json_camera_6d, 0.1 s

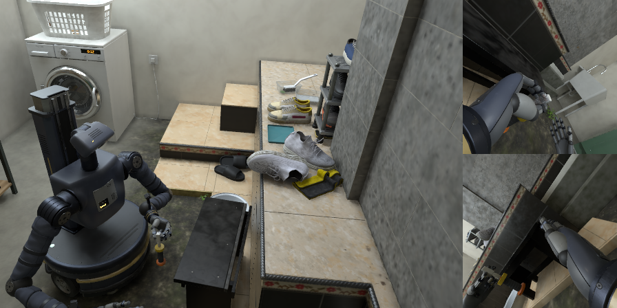R -403 556 1366, 57 -51 64, 82 26 -51, 30, tips 56 104 74, 27 144 97, 4 154 102, -17 142 101, -39 120 88. L -319 366 1510, -4 52 -85, -100 -7 1, 11, tips 15 -33 124, 24 -59 125, 7 -60 125, -11 -43 56, -22 -42 51. Base. Camera 1564, 6 -85 -53
{"right": {"position": [-0.403, 0.556, 1.366], "rotation": [-0.094, -0.817, -0.569, 0.816, 0.265, -0.514], "gripper": 0.030, "thumb": [0.056, 0.104, 0.074], "index": [0.027, 0.144, 0.097], "middle": [0.004, 0.154, 0.102], "ring": [-0.017, 0.142, 0.101], "little": [-0.039, 0.120, 0.088]}, "left": {"position": [-0.319, 0.366, 1.510], "rotation": [0.054, -0.850, -0.524, -0.998, -0.068, 0.007], "gripper": 0.011, "thumb": [0.015, -0.033, 0.124], "index": [0.024, -0.059, 0.125], "middle": [0.007, -0.060, 0.125], "ring": [-0.011, -0.043, 0.056], "little": [-0.022, -0.042, 0.051]}, "base": [0.000, 0.000, 0.000]}

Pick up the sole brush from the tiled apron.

{"right": {"position": [-0.387, 0.531, 1.406], "rotation": [-0.097, -0.811, -0.577, 0.858, 0.225, -0.462], "gripper": 0.030, "thumb": [0.055, 0.104, 0.074], "index": [0.027, 0.143, 0.097], "middle": [0.004, 0.154, 0.101], "ring": [-0.017, 0.145, 0.097], "little": [-0.040, 0.123, 0.085]}, "left": {"position": [-0.319, 0.365, 1.509], "rotation": [0.054, -0.850, -0.524, -0.998, -0.068, 0.008], "gripper": 0.000, "thumb": [0.021, -0.071, 0.104], "index": [0.020, -0.042, 0.117], "middle": [0.005, -0.040, 0.113], "ring": [-0.011, -0.043, 0.056], "little": [-0.021, -0.041, 0.052]}, "base": [0.000, 0.000, 0.000]}
